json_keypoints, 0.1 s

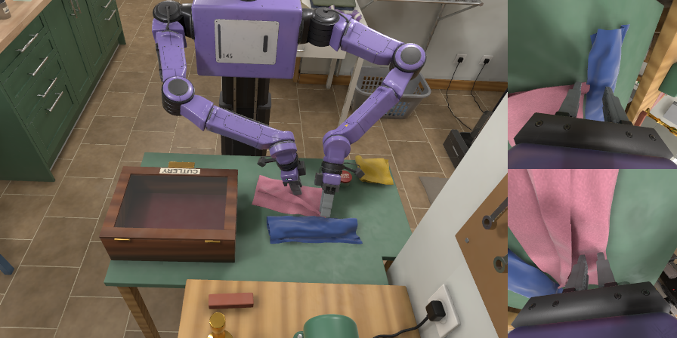R 438 185 18, 0 34 -94, -99 10 4, 20. L 538 262 32, 61 -10 -79, 78 -13 62, 41. Base. Camera 1200 9 931, -68 2 -73, -1 100 4
{"right": {"points": [437.7, 144.3, 131.2, 457.6, 182.8, 17.5, 417.5, 186.9, 19.0]}, "left": {"points": [464.5, 274.3, 126.5, 561.2, 258.5, 50.8, 513.8, 266.3, 13.2]}, "base": [0.0, 0.0, 0.000]}

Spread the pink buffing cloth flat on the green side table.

{"right": {"points": [438.2, 144.5, 129.0, 457.8, 183.0, 15.2, 417.7, 187.1, 16.9]}, "left": {"points": [465.0, 274.9, 122.4, 561.6, 259.1, 46.6, 514.2, 266.9, 9.1]}}
